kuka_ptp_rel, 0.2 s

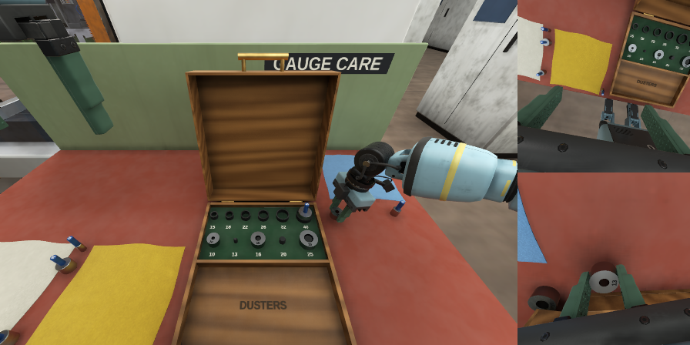R joints 112 44 -107 88 -81 68 -60, 539 -242 33, -3 16 -99, -98 -20 -1, 35. L joints 2 139 55 106 -40 96 -129, 366 231 423, 0 0 -100, 0 -100 0, 110. Torso joints 446. Base. Head 0 41. Camera 176 0 517, 75 0 -66, 0 -100 0

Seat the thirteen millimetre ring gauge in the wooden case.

R: PTP_REL {A1 4.60, A2 2.41, A3 -0.76, A4 6.25, A5 1.09, A6 1.75, A7 3.62}
R: GRIP(0.2)
L: PTP_REL {A1 0.20, A2 0.04, A3 0.10, A4 -0.19, A5 0.08, A6 0.20, A7 -0.02}
SET_torso({t1 -1.2})
